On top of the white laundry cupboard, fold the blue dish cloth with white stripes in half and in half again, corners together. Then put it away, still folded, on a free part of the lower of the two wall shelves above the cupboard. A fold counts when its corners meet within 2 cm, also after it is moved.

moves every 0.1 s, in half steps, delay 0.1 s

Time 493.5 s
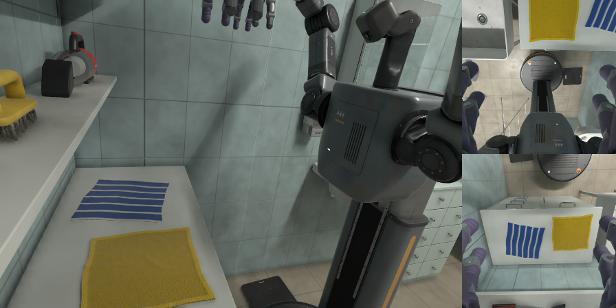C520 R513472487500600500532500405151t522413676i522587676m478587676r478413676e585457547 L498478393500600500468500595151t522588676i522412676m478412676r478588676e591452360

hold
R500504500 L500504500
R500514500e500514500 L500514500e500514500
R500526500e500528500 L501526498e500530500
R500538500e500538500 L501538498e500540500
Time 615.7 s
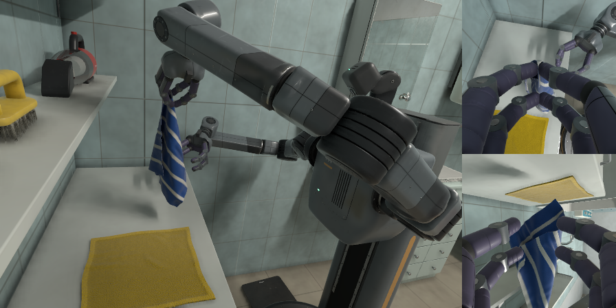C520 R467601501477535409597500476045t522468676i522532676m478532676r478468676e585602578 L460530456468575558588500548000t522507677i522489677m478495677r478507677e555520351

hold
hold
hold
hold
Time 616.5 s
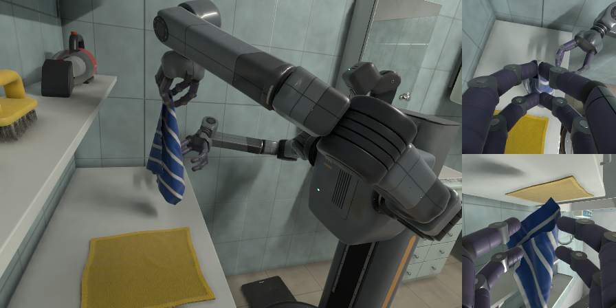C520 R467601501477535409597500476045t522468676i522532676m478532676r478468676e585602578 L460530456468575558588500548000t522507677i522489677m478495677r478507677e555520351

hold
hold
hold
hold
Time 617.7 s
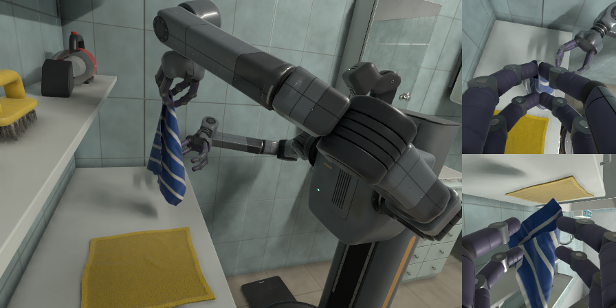C520 R467601501477535409597500476045t522468676i522532676m478532676r478468676e585602578 L460530456468575558588500548000t522507677i522489677m478495677r478507677e555520351

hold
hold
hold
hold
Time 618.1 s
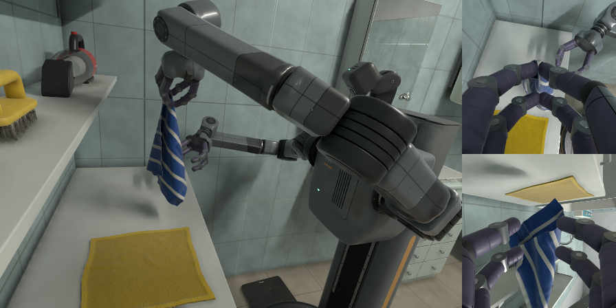C520 R467601501477535409597500476045t522468676i522532676m478532676r478468676e585602578 L460530456468575558588500548000t522507677i522489677m478495677r478507677e555520351

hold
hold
R472498493497492500500
R446496484494482501500
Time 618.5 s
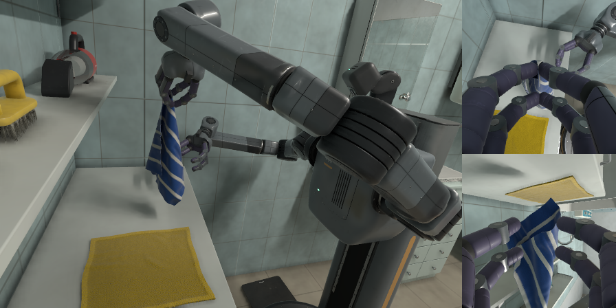C520 R467601501477535409597500476045t522468676i522532676m478532676r478468676e585602578 L460530456468575558588500548000t522507677i522489677m478495677r478507677e555520351

R434496479493480502500
R437496482493484502500
R464496491496490502500
hold
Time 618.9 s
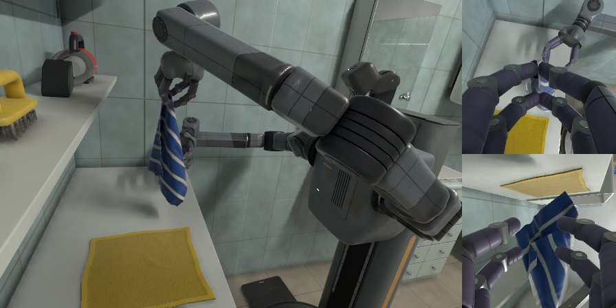C520 R455600497490530405599500489045t522468676i522532676m478532676r478468676e566593580 L460530456468575558588500548000t522507677i522489677m478495677r478507677e555520351

hold
hold
R498500499
hold
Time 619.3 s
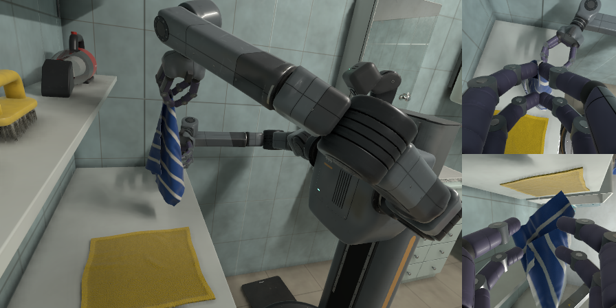C520 R454600497491529405600500491045t522468676i522532676m478532676r478468676e564591580 L460530456468575558588500548000t522507677i522489677m478495677r478507677e555520352

hold
hold
hold
hold
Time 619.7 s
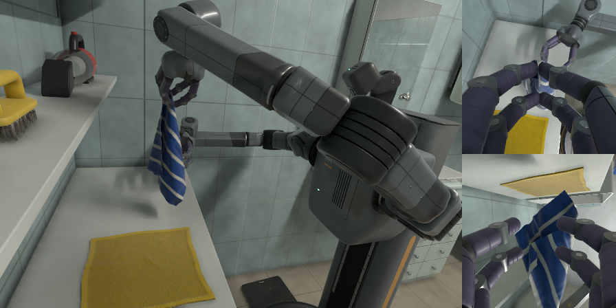C520 R454600496491529405600500491045t522468676i522532676m478532676r478468676e564591580 L460530456468575558588500548000t522507677i522489677m478495677r478507677e555520351

hold
hold
hold
hold
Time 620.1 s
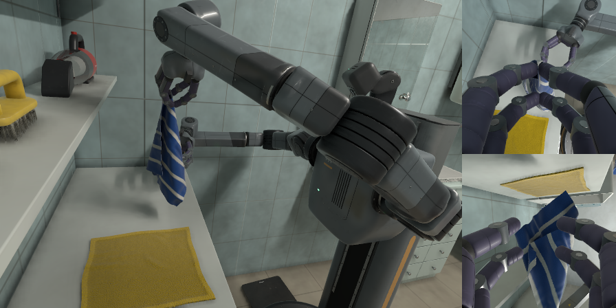C520 R454600496491529405600500491045t522468676i522532676m478532676r478468676e564591580 L460530456468575558588500548000t522507677i522489677m478495677r478507677e555520351

hold
hold
hold
hold
